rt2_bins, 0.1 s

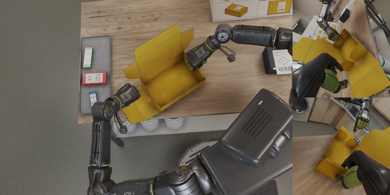R 461 -83 908, 1 15 -99, 0 99 15, 2, tips 16 32 124, 17 51 124, 7 45 59, -11 43 56, -22 42 51. L 460 224 970, 33 -9 -94, -7 99 -12, 16, tips 15 -24 124, 15 -68 125, 6 -44 74, -10 -40 66, -21 -39 60. Base. Camera 9 262 2179, 33 -7 -94, -47 -88 -10

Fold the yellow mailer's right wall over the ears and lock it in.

0 128 128 128 128 128 128 254 128 128 128 128 128 128 128 128 128 128 128 128 128 128 128 131 114 127 128 128 128 219 128 127 128 128 128 128 128 128 128 128 128 128 128 128 128 128 128 128
